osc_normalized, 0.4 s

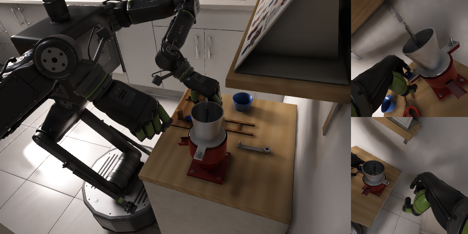R 466 -287 323, 0 18 -98, 100 0 0, 16, tips 17 25 106, 17 68 108, 6 44 74, -10 40 66, -22 39 60. L 531 -34 164, 27 -8 -96, -95 14 -27, 28, tips 15 -17 124, 15 -77 126, 7 -44 74, -10 -40 66, -21 -39 59. Base. Camera 687 -588 686, -34 65 -68, 92 37 -10

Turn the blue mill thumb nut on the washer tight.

[0.001, 0.007, 0.001, 0.000, 0.000, 0.000, 0.67, 0.000, 0.000, 0.000, 0.000, 0.000, 0.000, 0.000, 0.000, 0.000, 0.000, 0.000, 0.000, 0.000, 0.000, 0.000, 0.054, 0.127, 0.104, 0.000, 0.000, 0.000, 0.42, 0.000, 0.000, 0.000, 0.000, 0.000, 0.000, 0.000, 0.000, 0.000, 0.000, 0.000, 0.000, 0.000, 0.000, 0.000, 0.000, 0.000, 0.000]
